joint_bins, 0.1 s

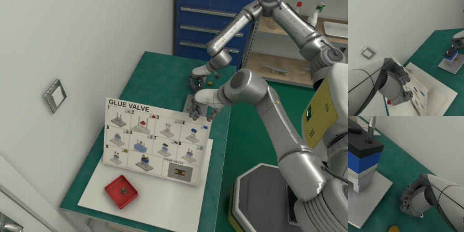R joints 97 69 -115 104 -122 39 -102, 630 -284 18, 0 0 -100, 100 -1 0, 7, tips 16 37 135, 26 60 136, 7 62 136, -11 44 72. L joints 114 80 -88 134 85 -64 66, 551 170 318, 0 1 -100, -95 30 0, 24, tips 15 -30 134, 25 -71 135, 6 -71 135, -11 -72 131. Torso joints 642. Base. Camera 537 730 963, 13 -63 -77, -97 -23 2

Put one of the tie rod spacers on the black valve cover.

128 128 128 128 128 128 128 0 128 133 127 128 125 127 128 129 127 128 128 128 128 128 128 128 128 128 128 59 128 128 128 128 128 128 128 128 128 128 128 128 128 128 128 128
